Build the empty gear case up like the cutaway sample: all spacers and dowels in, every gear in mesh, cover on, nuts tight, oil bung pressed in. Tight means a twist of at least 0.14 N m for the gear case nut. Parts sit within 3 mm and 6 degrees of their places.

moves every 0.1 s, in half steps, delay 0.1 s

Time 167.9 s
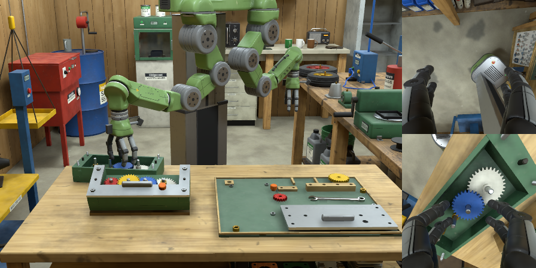C518 R430637613500600500564500423070t519457646i518543646m482541646r482459646e484594664 L613636794500600500492500400126t518574647i518426647m482426647r482574647e564599741

R528440436502496500500t500511500i500489500m500489500r500511500
R537444418t500502500i500497500m500497500r500503500
R543448413500496500500t500508499i500488499m500488499r500512499
R549458415498496498500t500504500i500496500m500496500r500504500
R557472416498496498500t500505500i500496500
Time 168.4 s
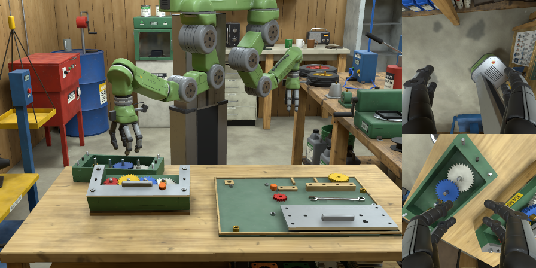C518 R438621595500600501566501425055t519464646i518535646m482534646r482466646e481583654 L613636794500600500492500400126t518574647i518426647m482426647r482574647e564599741

R568484422498494500500t500505499i500492499m500493499r500508499
R579490431498494500500t500512497i500482495m500482495r500518495
R589494444498494500500t500500501i500501501m500502501r500498501
R597496453498494498500i500507502r500492502
R599496458498496498500
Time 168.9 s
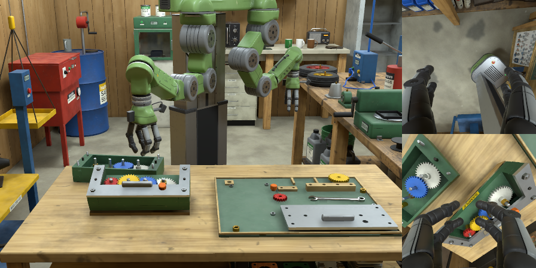C518 R458616574500600501570501429029t519476645i518520644m482520644r482480644e484580641 L613636794500600500492500400126t518574647i518426647m482426647r482574647e564599741

R600496462498496498500e531496478
R603498468500494498500e534492481
R603496472498494500500e534494481
R604500476498494498500e536496483
R605502482500494498500e537492487 Le500502500
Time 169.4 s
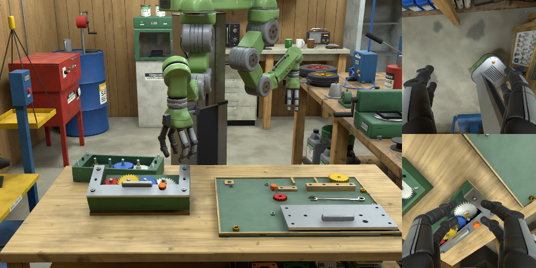C518 R486616564499600501573501432044t519470647i518530647m482530647r482470647e493579635 L613636794500600500492500400126t518574647i518426647m482426647r482574647e564599741

R603510486500494498500e537496491
R602524490498494498500e537506493
R600534495498494498500e538516497
R599538499498494498500e538518495
R599538503498494498500e538524495 Le500498500
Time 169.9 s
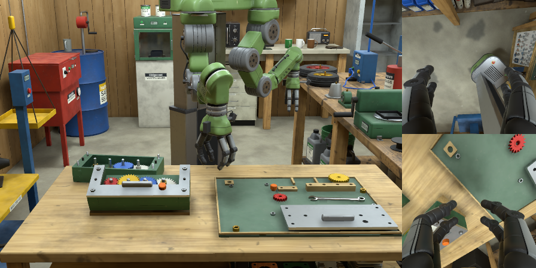C518 R517622559500600501577501437044t519470647i518530647m482530647r482470647e506580632 L613636794500600500492500400126t518574647i518426647m482426647r482574647e564600742

R598540509500494498500
R598540511500494498500
R599540513498494498500
R595540517498496498500
R594540522498496498500
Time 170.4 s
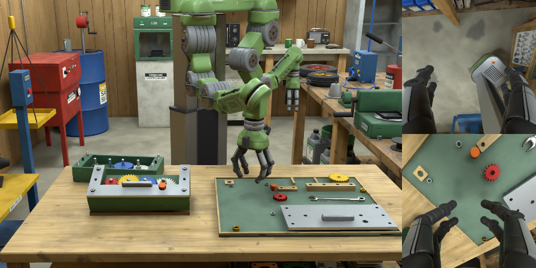C518 R545633561499600501581501441044t519470647i518530647m482530647r482470647e517587630 L613636794500600500492500400126t518574647i518426647m482426647r482574647e564599741

R584534521498496498500
R567526517500496498500
R542516511
R515508506
hold
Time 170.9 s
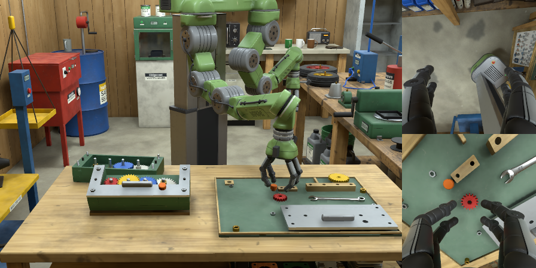C518 R563641565499600501582501443044t519470647i518530647m482530647r482470647e524589630 L614636794500600500492500400126t518574647i518426647m482426647r482574647e564599741

R496498501
hold
R498508502
R499526504
R499536506
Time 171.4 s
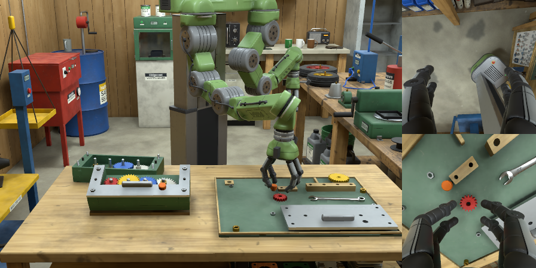C518 R563642565500600500582500443044t519470647i518530647m482530647r482470647e524591631 L613636794500600500492500400126t518574647i518426647m482426647r482574647e564599741

R499534504
R498528502
R500520502
R500512502
hold
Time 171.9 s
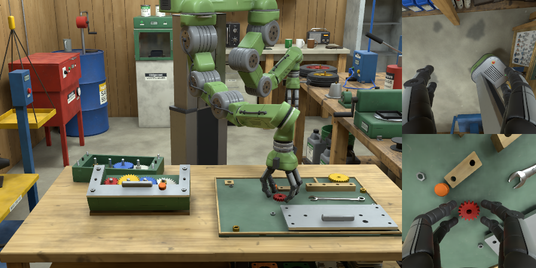C518 R563651566500600501582500443044t519470647i518530647m482530647r482470647e524594631 L613636794500600500492500400126t518574647i518426647m482426647r482574647e564599741

R498500502
hold
Rt500506500i500495500m500495500r500505500
hold
Rt500506500i500495500m500494500r500505500
